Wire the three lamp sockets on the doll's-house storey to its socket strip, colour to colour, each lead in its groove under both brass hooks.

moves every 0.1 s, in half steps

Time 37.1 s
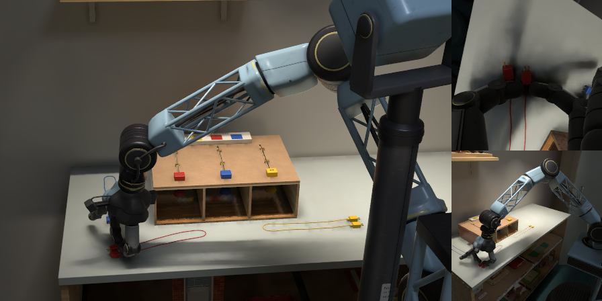C527 R443743605481598510456482588007t500483658i530613667m500513660r470613667e559620591

R500480500i500504497m500497498r500504497
R500476500
R500474500
R502482500
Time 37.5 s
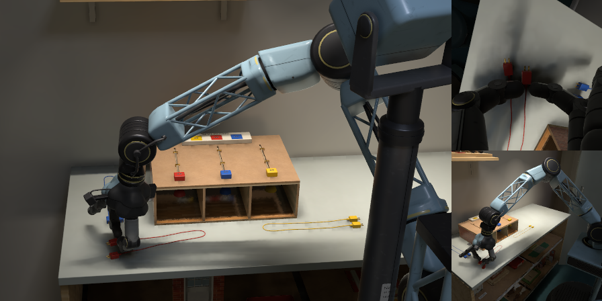C527 R443738604481598510456482588007t500483658i530613667m500513660r470613667e560619591

hold
hold
R500498500
R500498500
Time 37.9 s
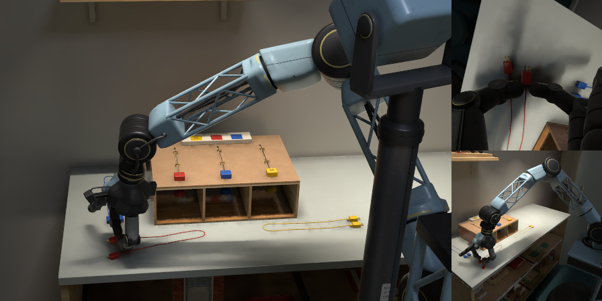C527 R443737605481598510456482588007t500483658i530613667m500513660r470613667e560618590

hold
R500492500
R502462500
R504428502e520472482
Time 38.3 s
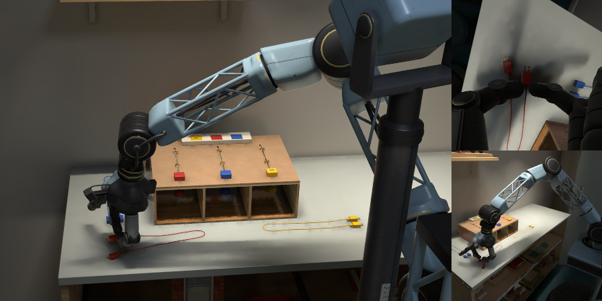C527 R443736605481598510456482588007t500483658i530613667m500513660r470613667e561617590

R510398505498506498500e527462472
R515390511498516498500e529458467
R528408519494540497500e526458462
R540438526492564497500e518462459
